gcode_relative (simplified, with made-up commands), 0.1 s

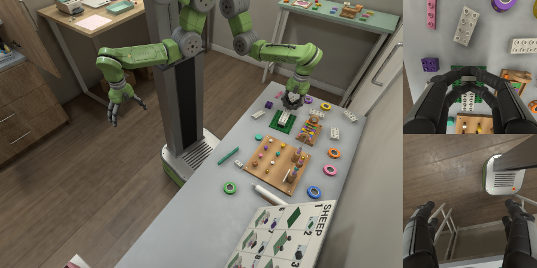R 47 -407 102, 0 0 -100, 0 100 0, 126, tips 18 -74 147, 18 74 147, -18 74 147, -18 -74 147. L 468 194 63, 2 0 -100, 95 31 2, 0, tips 19 7 146, 18 -6 146, -18 -4 143, -18 7 142. Base. Camera 774 -641 786, -48 43 -76, 67 74 0

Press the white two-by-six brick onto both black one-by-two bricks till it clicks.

T1 G91 G1 X-0.4 Y0.0 Z0.0
T2 G91 G1 X-0.3 Y0.5 Z-1.0
